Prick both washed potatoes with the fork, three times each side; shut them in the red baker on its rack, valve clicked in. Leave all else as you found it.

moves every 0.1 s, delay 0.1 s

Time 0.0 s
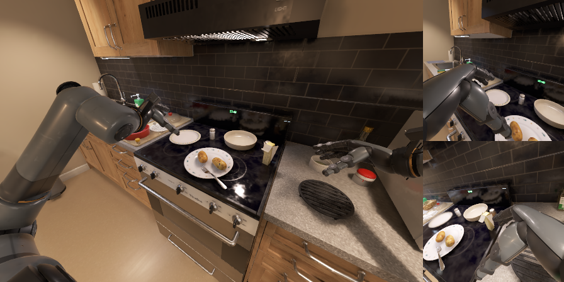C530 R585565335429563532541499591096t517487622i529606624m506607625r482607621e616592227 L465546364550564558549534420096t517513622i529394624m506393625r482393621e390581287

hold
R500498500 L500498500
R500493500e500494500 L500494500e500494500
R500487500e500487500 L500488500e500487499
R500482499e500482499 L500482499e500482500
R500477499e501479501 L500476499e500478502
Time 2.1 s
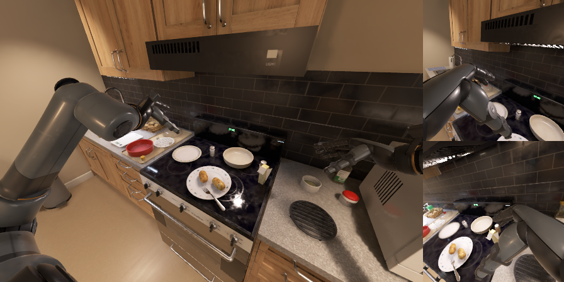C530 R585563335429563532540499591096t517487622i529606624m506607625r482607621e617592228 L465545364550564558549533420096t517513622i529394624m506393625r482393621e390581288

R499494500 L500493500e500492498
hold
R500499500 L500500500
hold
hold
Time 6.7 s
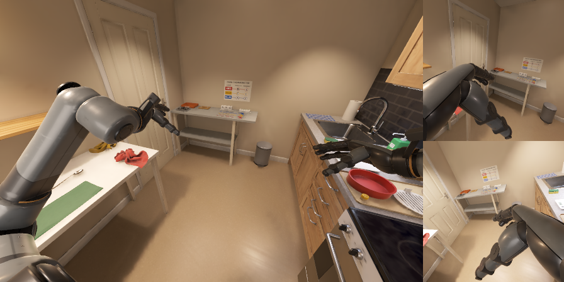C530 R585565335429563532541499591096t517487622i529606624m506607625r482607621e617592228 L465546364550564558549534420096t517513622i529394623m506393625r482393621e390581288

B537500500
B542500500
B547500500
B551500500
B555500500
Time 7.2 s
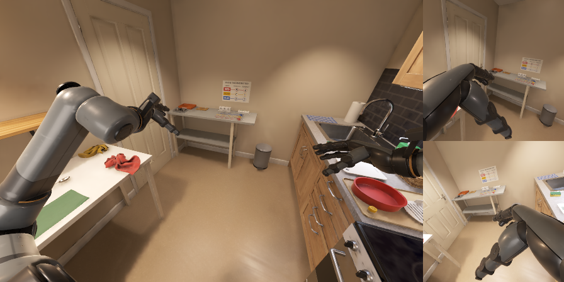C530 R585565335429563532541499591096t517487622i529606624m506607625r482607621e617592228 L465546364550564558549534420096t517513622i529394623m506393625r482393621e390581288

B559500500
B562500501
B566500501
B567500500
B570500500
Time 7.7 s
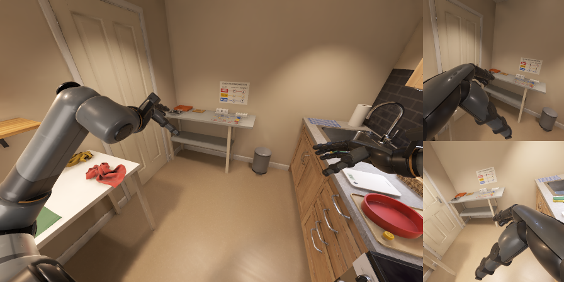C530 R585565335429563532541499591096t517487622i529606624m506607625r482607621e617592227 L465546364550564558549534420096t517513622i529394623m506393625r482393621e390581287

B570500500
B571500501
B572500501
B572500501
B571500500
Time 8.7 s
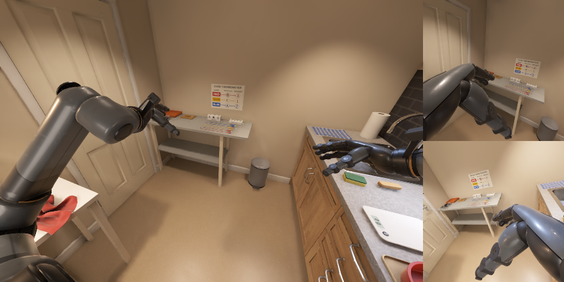C530 R585565335429563532540500591096t517487622i529606624m506607625r482607621e618591230 L465547364550565558549533420096t517513622i529394623m506393625r482393621e391581290

B555500501
B552500501
B547500500
B542500500
B537500500
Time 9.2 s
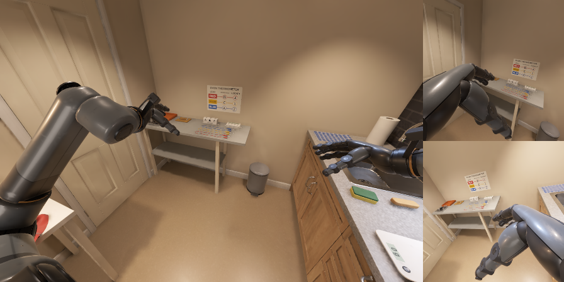C530 R585565334429563532540500591096t517487622i529606623m506607625r482607621e616591227 L465547364550565557549533420096t517513622i529394623m506393625r482393621e390581286

B531500500
B526500500
B521500500
B515500500
B509500500
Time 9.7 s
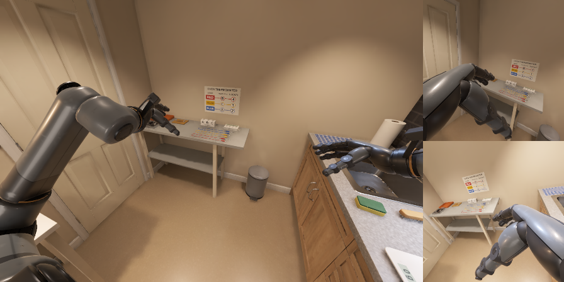C530 R585565335429563532540500591096t517487622i529606624m506607625r482607621e616591227 L465547364550565557549533420096t517513622i529394623m506393625r482393621e390581286

hold
B500500496
B499500491
B499500484
B500500478
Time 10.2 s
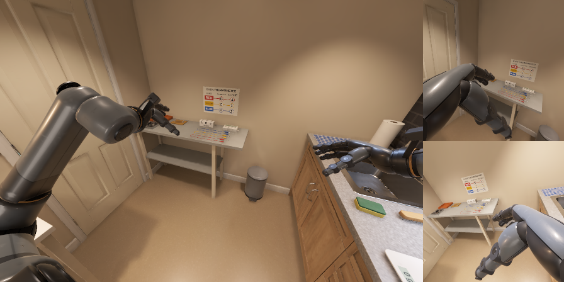C530 R585565335429563532540499591096t517487622i529606624m506607625r482607621e617591227 L465546364550564558549533420096t517513622i529394623m506393625r482393621e391581287

R502501500 B500500472
L502500501 B500500467
B500500463
B500500458
B500500453
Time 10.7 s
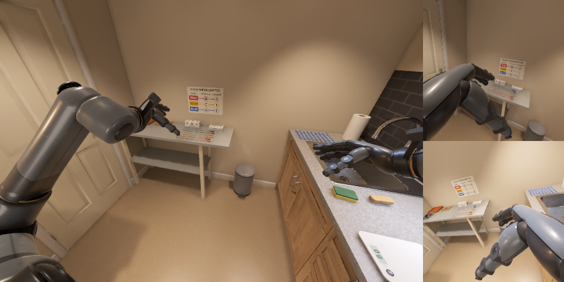C530 R585565334429563532540500591096t517487622i529606624m506607625r482607621e616592227 L465547364550564558549533420096t517513622i529394623m506393625r482393621e390581287

R501500500 L501500500 B500500448
B500500444
B500500441
B500500437
B500500432
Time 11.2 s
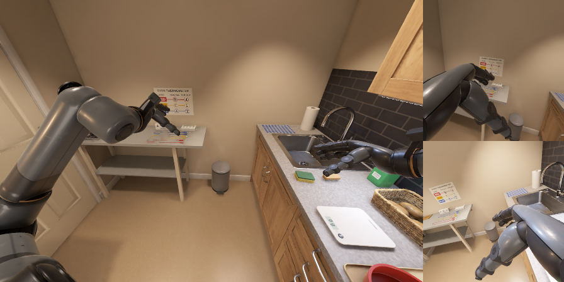C530 R585565334429563532540500591096t517487622i529606623m506607625r482607621e616591227 L466547364550564558549533420096t517513622i529394623m506393625r482393621e390581287

B500500428
R501500499 L501500499 B500500425
B500500422
B500500420
B500500419
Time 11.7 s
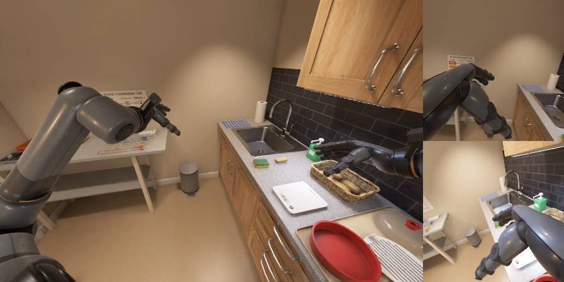C530 R586565334429563532540500591096t517487622i529606624m506607625r482607621e617592227 L466547364550564558549533420096t517513622i529394623m506393625r482393621e390581287

L500499500 B500500417
B500500416
B500500415
B500500415
B500500415
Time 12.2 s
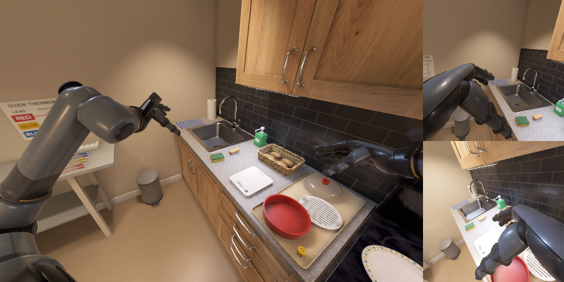C530 R586565334429563532540500591096t517487622i529606623m506607625r482607621e617592227 L466547365550564558549533420096t517513622i529394623m506393625r482393621e390581287

L500500499 B500500415
B500500415
B500500416
B500500418
B500500420
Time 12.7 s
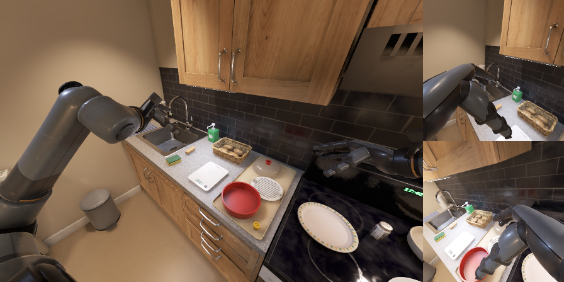C530 R586565334429563532540500591096t517487622i529606624m506607625r482607621e617592227 L466547364550564558549533420096t517513622i529394623m506393625r482393621e390581287

B500500423
B500500425
B500500429
B500500432
B500500435
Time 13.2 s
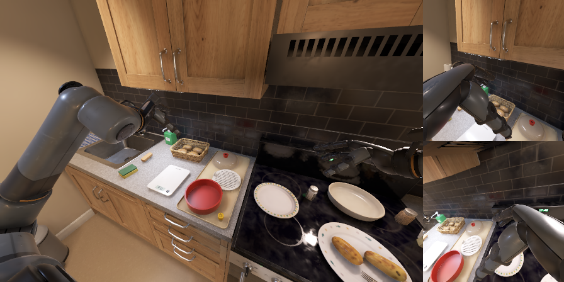C530 R586565334429563532540500591096t517487622i529606623m506607625r482607621e616592227 L466547365550564558549533420096t517513622i529394623m506393625r482393621e390581287

B500500440
L499500499 B500500444
R499499500 B500500448
B500500453
R499500500 B500500458
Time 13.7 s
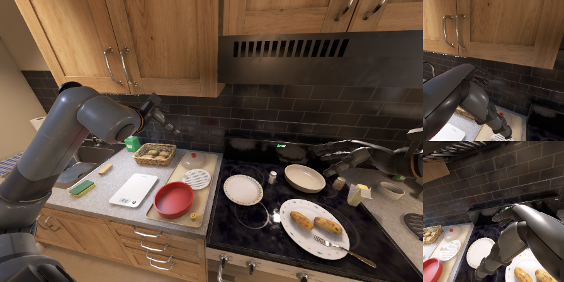C530 R586565334429563532540500591096t517487622i529606624m506607625r482607621e616592227 L466547364550564558549534420096t517513622i529394623m506393625r482393621e390581287

B500500463
R499500500 L499500500 B500500469
B500500474
B500500479
B500500485
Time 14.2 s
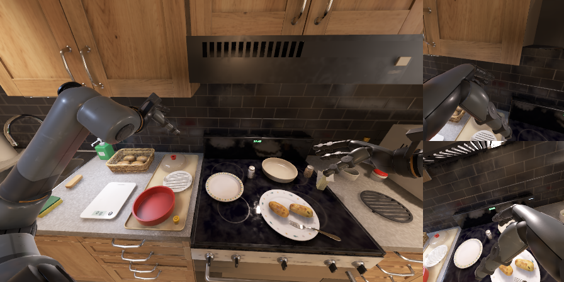C530 R585565334429563532541500591096t517487622i529606623m506607625r482607621e616592227 L466547364550564558549534420096t517513622i529394623m506393625r482393621e390581287

R499500501 L498499500 B500500491
hold
L499500500
hold
hold
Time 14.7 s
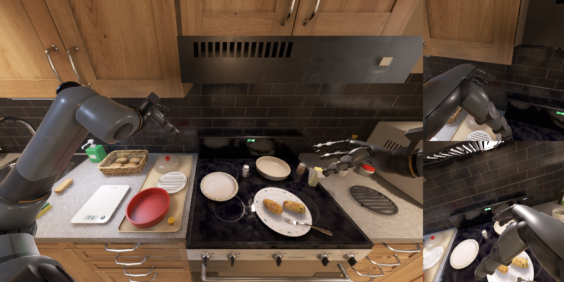C530 R585565335429563532541500591096t517487622i529606624m506607625r482607621e616592227 L465546364550564558549534420096t517513622i529394623m506393625r482393621e390581287

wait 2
Lt500503499i500496498m500499499
Lt500510495i501489494m500492496r500496498
Lt500517491i502480488m500488493r499492495
Lt500520486i502479485m500481486r498483489
Lt500515489m500486490r498481486
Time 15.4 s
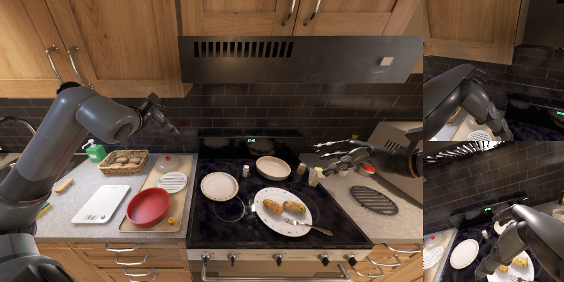C530 R585565335429563532540499591096t517487622i529606624m506607625r482607621e617591227 L465547364550564558549533420096t517522618i530387620m506386621r482389619e390581287

Li501492491m500491492
Lt500503497m500494495
Lr500497497
Rt500502501i500498501m500498500r500498500 L501500500t500498501i500504503m500502502r500503502
R500500499500500503500t500507502i499493501m500492500r501492500 L502501501501502500500t500494506i499510508m500509508r501509507
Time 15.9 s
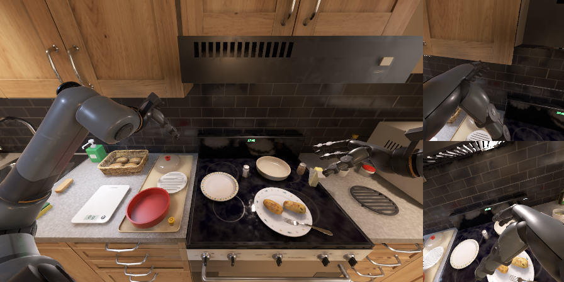C530 R585565335429563532541499591096t517487622i529606624m506607625r482607621e617591227 L465546364550564558549534420096t517537606i532370607m506370608r480370605e390581287

R499501497499500507500t500511501i499489501m500488500r501488500 L505502502502505501500t500489509i498513510m500512509r501512509
R497501494497500517500t500511501i499488500m500488500r501489500 L511505505504512503500t500489508i499512509m500512509r501511509
R495501492495500528500t500512500i499489500m500488500r501488500 L517508508508519503500t500488507i499512508m500512508r501511508
R496501491493499537500t500511500i499488500m500488500r501488500 L519510507513523501500t500491504i499512507m500511507r501511507
R498499490491499543500t500512500i499488500m500488500r501488500 L519510505516524497500t500494503i499511506m500512505r501512505
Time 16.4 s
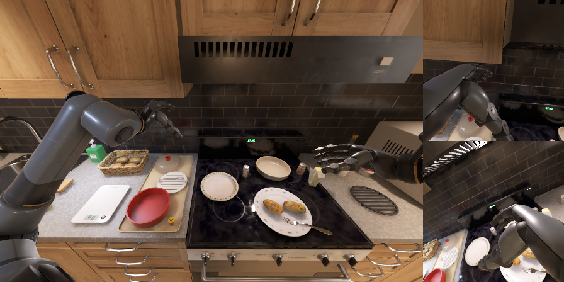C530 R583565332415544530539513591075t517501624i528591625m506592625r483592621e614597226 L470549366558563552533540415096t517524616i530385619m506385620r481384616e391586285

R500498491489500545500t500512500i499488500m500488500r501488500e476531496 L513509502515522488500t500496501i499506503m500505502r501505503
R503498492487501544500t500511500i499488500m500488500r501488500e475528496 L505507498512519478500t500495503i500504502m500504501r500504501
R505499494486500543500t500510500i499488500m500488500r501488500 L498505495502515469500m500502500r500502500
R508499496485500542500t500509500i500495500m500489500r501493500 L497503494490514464500t500496502e528538484
R512500499483500541500t500509500i499495500m500495500r500495500 L499502494481516463500t500495502
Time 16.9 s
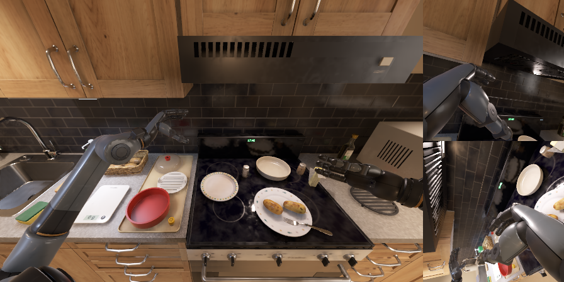C530 R584562328408472528509555583039t517518624i526572625m506573625r485573621e601612223 L477551365588530535516552416096t517515621i529397624m506395625r482396621e398606272

R514501501482501539500t500501499r500496500 L502500495477518463500i500503501m500501500
R515504501481501538500t501513497i499488498m500496499 L500500501475517463500t500499500i500500501m500500501
R515505502481501537500t500503500i500498500m500499500 L495501509473514463500t500499500i500501500m500501500
R515507503481501536500t500510498i500495499m500497499 L490505519473509464500i500499500m500499500
R515509504481501535500t499497501i500504500m500501500 L487509527473504464500m500500499
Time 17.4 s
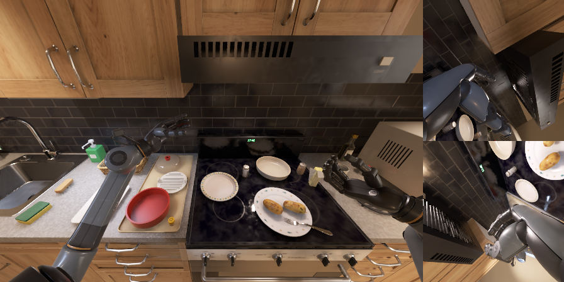C530 R592561328444431545466569563020t517529622i525563624m506566624r486567621e593620218 L477550364597477508509505401096t517510623i529398625m506396625r482396621e412619270

R515511505481502535500i500503500 L484514533473501464500m500499500
R514513506481502535500 L481517535475498465500
R513516506481502535500 L480519536476496464500
R513518504482502535500 L479521535477496464500
R513521503483503535500 L479521533478495463500
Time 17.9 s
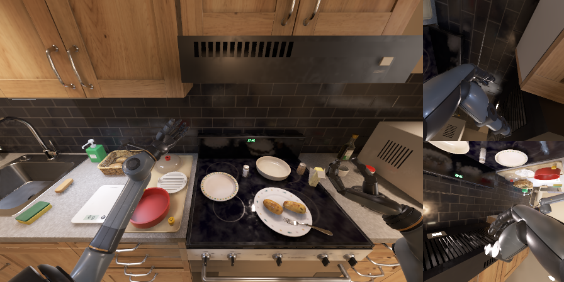C530 R603568332500434575422547541022t517528623i525566624m506567624r486566621e590622212 L466555383557425532487453413096t517510623i529399625m506396625r482396621e420623271

R512524503484504535500 L479520532479495463500
R511526502485506536500 L481520530479496463500e467474517
R510528501486506537500 L483520529478496464500e465468521
R509529499488507538500 L486523528477496468500
R508530498489508539500 L490526527476496473500
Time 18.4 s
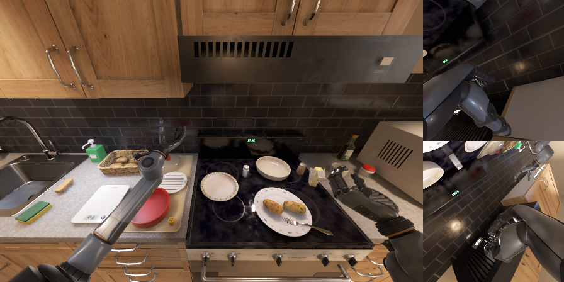C530 R611583334540473587409497541023t517528623i525566624m506567624r486566621e589623204 L453567402498426567453441434096t517510623i529399625m506396625r482396621e411615278

R506531497491509540500 L491529524475495479500
R504531496493509541500 L491532521474495483500
R501532495493510541500 L490536517472495486500
R499532494493511541500 L489538513472494488500
R498533494493512540500 L487539509471493490500e494471518
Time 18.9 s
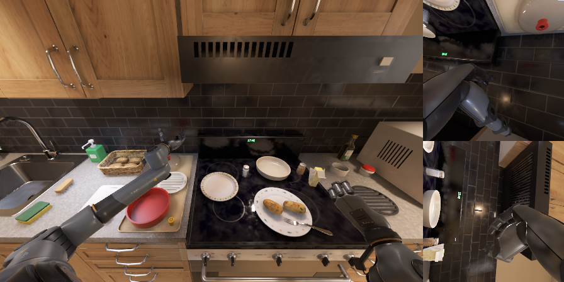C530 R615602332555527579442445559023t517528623i525566624m506567624r486566621e592620195 L446586416469472591434437458096t517510623i529398625m506396625r482396621e401598290

R497533494492513540500e513489495 L487539506470493491500e497474518
R496532493491515539500e514489498 L488537502469494491500e500476518
R496532492489515537500e511492502 L489536499469495490500
R495527492488514532500 L492534496468496488500
R493520493488512527500 L495532494466497487500
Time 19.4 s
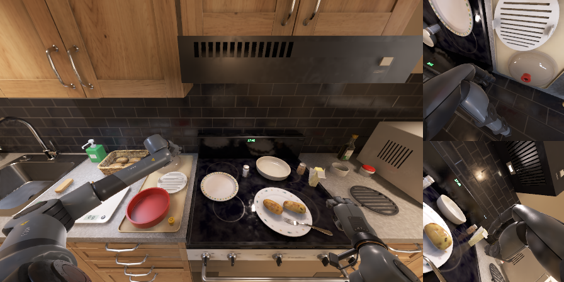C530 R613620328537570561502433574023t517527623i525566624m506567624r486566621e598614193 L440607418457523588428432483096t517510623i529398625m506396625r482396621e400585299

R494511495492507517500 L499527494466499484500
R497506497495503509500 L503525494466500481500
L505522493467501481500
L506519492470501482500
L504516488473500484500
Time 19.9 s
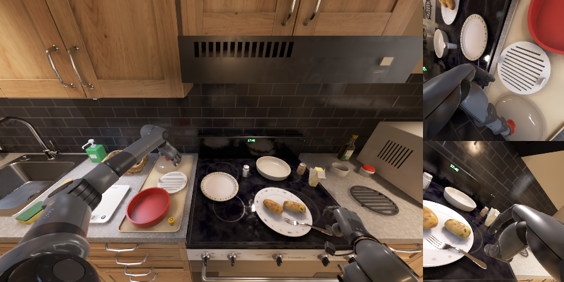C530 R609629325516588545535452580023t517527623i525566624m506567624r486566621e600613195 L438626414473583549411459521096t517510623i529398625m506396625r482396621e412581313

L501514485476500487500
L499510484480499491500
L498507485485499494500
R499500500 L496506486488498496500
L497504487491498498500e529482513
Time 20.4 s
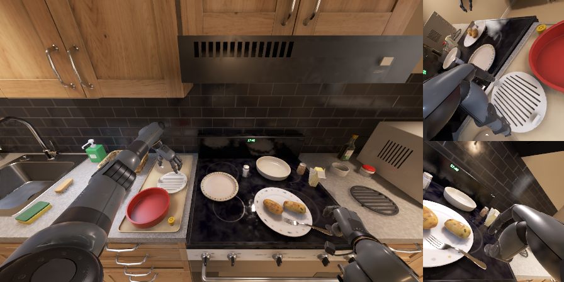C530 R609629325516588545535452581023t517527623i525566624m506567624r486566621e600613195 L440633406493599512406489531096t517510623i529398625m506396625r482396621e432574325

L499502490494499499500e520485507
L499500494
L498499498
R500499500
hold
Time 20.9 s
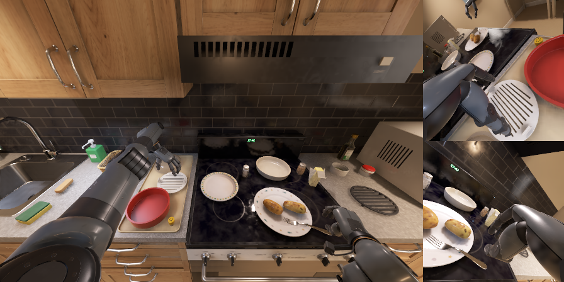C530 R609629325516588545535452580023t517527623i525566624m506567624r486566621e600613195 L439634401497600501405497530096t517510623i529398625m506396625r482396621e442567329

hold
hold
hold
R501500499
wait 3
R500499500500501500500 L501500500
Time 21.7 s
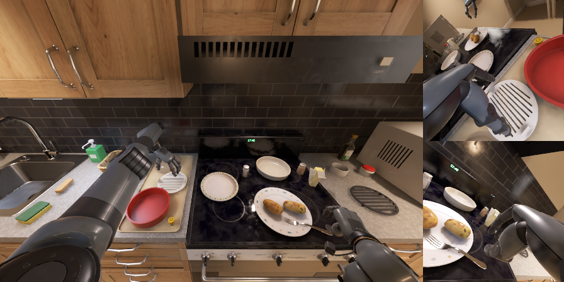C530 R609629325516588545535452581023t517527623i525566624m506567624r486566621e600613195 L439634400496600501405496530096t517510623i529398625m506396625r482396621e442567329

hold
hold
hold
B501500500
B508500500
B516500500
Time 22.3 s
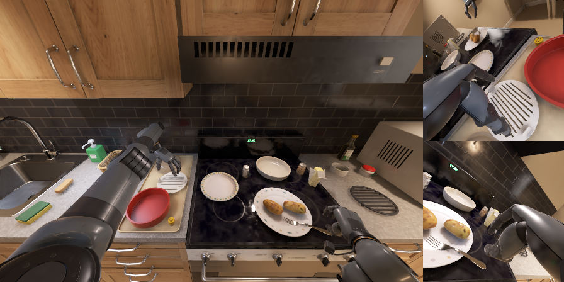C530 R609628325517588545536452580023t517527623i525566624m506567624r486566621e600614195 L439634401496600501405496530096t517510623i529398625m506396625r482396621e442567329

B518500500
B511500500
hold
hold
hold
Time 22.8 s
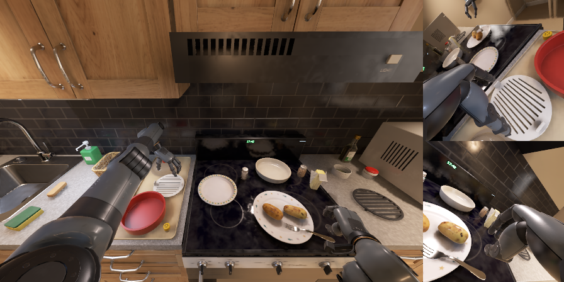C530 R609629325516588545536452580023t517527623i525566624m506567624r486566621e599613194 L439635400496600500405496530096t517510623i529398625m506396625r482396621e442567328

hold
hold
hold
hold
hold
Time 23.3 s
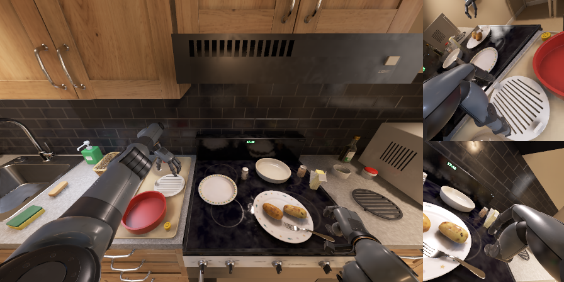C530 R609629325516588545536452580023t517527623i525566624m506567624r486566621e600613194 L439635400496600500405496530096t517510623i529398625m506396625r482396621e442567328

hold
hold
L500502501
L500505501
L498508499e487512496
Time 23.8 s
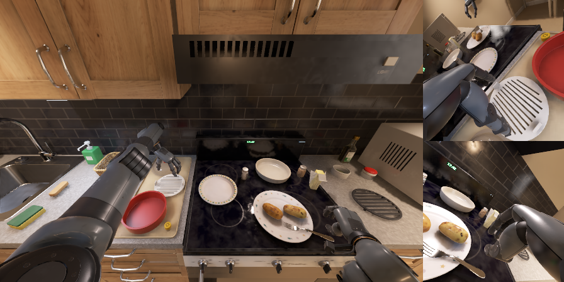C530 R609629325516588545536452580023t517527623i525566624m506567624r486566621e600613195 L439635400496600501405496530096t517510623i529398625m506396625r482396621e442567329

L496510497e480517492
L496512495e475519489
L496512492500500499500e472520486
L497511490
L498508489
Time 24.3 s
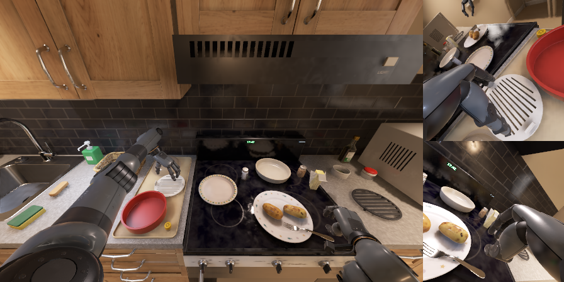C530 R609629325517588545536452580023t517527623i525566624m506567624r486566621e600613195 L438640398496600500405496530096t517510623i529398625m506396625r482396621e431576324

L499505488
L500503489500501500500
L499502492
L500501497
hold
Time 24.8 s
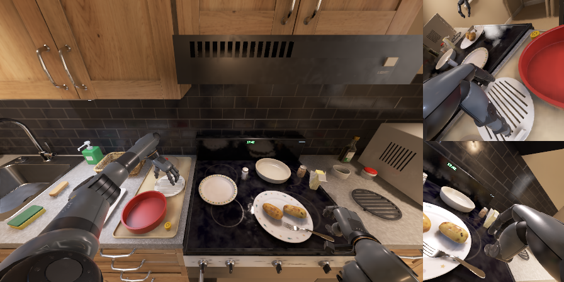C530 R609629325517588545536452580023t517527623i525566624m506567624r486566621e600614195 L437643393496600501405496531096t517510623i529398625m506396625r482396621e420582318

hold
hold
R500504498503500499500 L500502499
R501509496507499498500 L500504499
R502519493513498495500 L500508499499500500500
